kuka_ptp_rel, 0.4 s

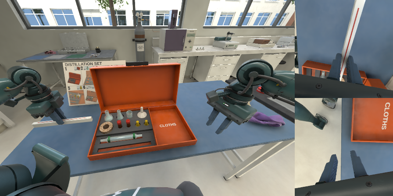R joints 92 38 -80 104 -79 98 115, 422 -123 165, -9 9 -99, 73 68 0, 30. L joints 120 111 -105 118 -90 104 -52, 268 492 129, 3 -5 -100, 88 48 0, 13. Torso joints 377. Base. Head 20 36. Camera 111 30 471, 76 28 -59, 34 -94 0

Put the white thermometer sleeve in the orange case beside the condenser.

L: PTP_REL {A1 -10.02, A2 0.49, A3 7.64, A4 11.62, A5 4.28, A6 -3.84, A7 10.55}
L: GRIP(9.1)
